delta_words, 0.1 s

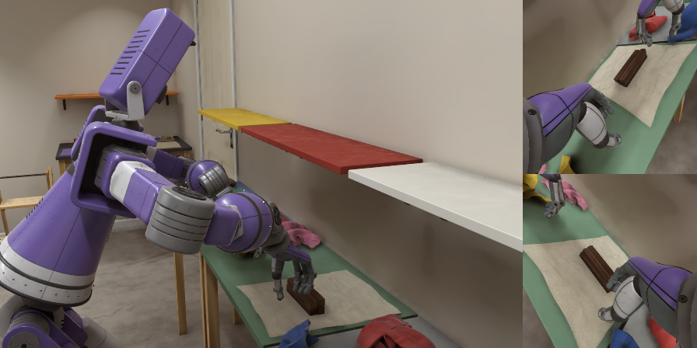R 55 529 1109, -3 100 -3, 73 4 68, 42, tips 15 18 124, 21 75 125, 4 75 125, -12 76 121. L -52 525 1351, -7 100 1, -99 -7 14, 41, tips 15 -19 124, 21 -75 125, 4 -75 125, -13 -75 122. Base. Camera 605, 0 22 98, 100 2 0

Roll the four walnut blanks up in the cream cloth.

R left 9 down 8 near 18 tipaway 1 ccw 5 open 1t500500500i500500500m500499500r500500500 L right 5 down 8 near 27 cw 3 tipright 2 close 1t500500500i500500500m500500500r500500500 B500500500
